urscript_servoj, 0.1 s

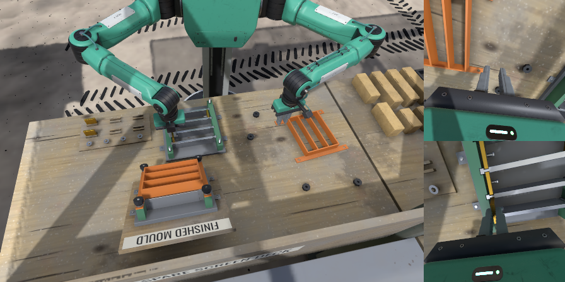R joints 93 40 -98 97 -87 85 46, 601 -197 88, -4 -1 -100, -18 98 0, 7. L joints 92 51 -93 109 91 -88 -105, 556 244 115, 0 0 -100, 29 -96 0, 19. Torso joints 606. Base. Camera 1189 -58 953, -54 2 -84, 1 100 1
servoj([1.6190, 0.7004, -1.7086, 1.6978, -1.5200, 1.4890, 0.8085]) # right
rq_move(238) # right
servoj([1.6038, 0.8847, -1.6160, 1.8971, 1.5822, -1.5429, -1.8318]) # left
rq_move(212) # left
set_torso([0.606])
set_base([0.000, 0.000, 0.0000])

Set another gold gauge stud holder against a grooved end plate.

servoj([1.6023, 0.7225, -1.7134, 1.7375, -1.5671, 1.4409, 0.8321]) # right
rq_move(254) # right
set_base([0.000, 0.000, 0.0003])
